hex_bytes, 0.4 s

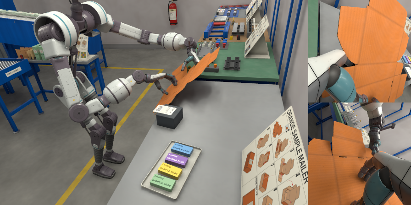R 38 740 1428, 63 74 -22, 70 -43 57, 69, tips 21 13 153, 30 102 155, 6 102 154. L 170 658 1504, -65 47 -60, -76 -39 52, 49, tips 21 -23 153, 30 -93 155, 6 -93 154. Base. Camera 1565, -5 51 86, 99 10 0

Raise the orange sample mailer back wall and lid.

7E581D826A2FA9B80390180080080080080080080080080071970186392878B99E973800800800800800800800800800800800800
